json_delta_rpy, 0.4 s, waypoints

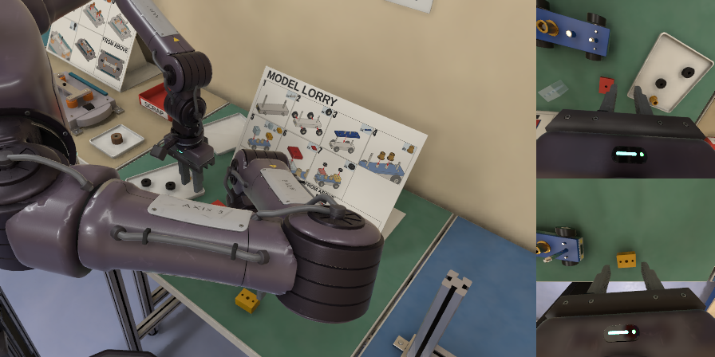R 363 -146 64, 0 0 -100, 47 -88 0, 55. L 367 155 77, 0 0 -100, -39 92 0, 30. Base. Camera 125 -615 807, 37 65 -67, 88 -47 4

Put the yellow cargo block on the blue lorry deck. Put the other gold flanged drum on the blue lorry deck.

{"right": {"position": {"x": 0.1, "y": 0.3, "z": -0.5}, "rotation": {"roll": 0.0, "pitch": 0.1, "yaw": 0.1}}, "left": {"position": {"x": 17.7, "y": 98.3, "z": -11.1}, "rotation": {"roll": 0.0, "pitch": -0.3, "yaw": -13.6}}, "base": {"forward": -0.1, "left": -0.3, "turn_left": 0.0}}
